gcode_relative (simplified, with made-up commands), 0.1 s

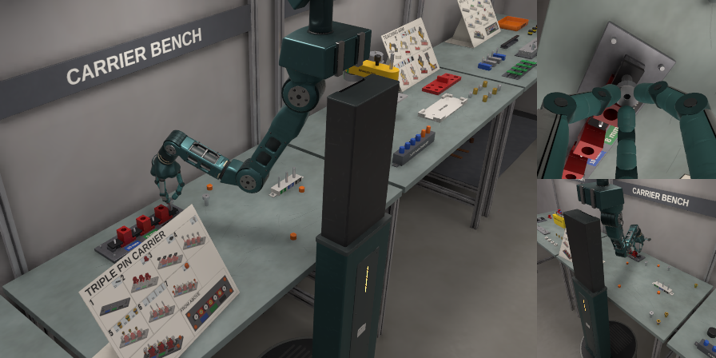R 525 168 87, 0 -1 -100, -100 -2 0, 15, tips 0 -15 153, 15 9 153, -13 8 152. Base. Camera -856 1192 1174, 57 -64 -52, -75 -66 -1

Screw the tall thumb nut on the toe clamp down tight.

G91 G1 X-0.3 Y-0.2 Z-2.1 A-0.1 B-0.1 C-9.0 S14.3
